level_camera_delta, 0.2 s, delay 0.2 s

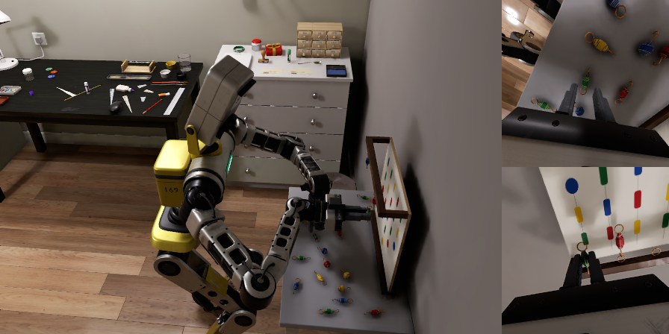R 318 903 944, 99 0 -12, 12 0 99, 14. L 207 1151 1137, 0 100 0, 97 0 26, 30. Base. Camera 1205, -2 61 80, 100 3 0

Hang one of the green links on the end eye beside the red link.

R520500498500500500495 L500526501500501500500 B500500500
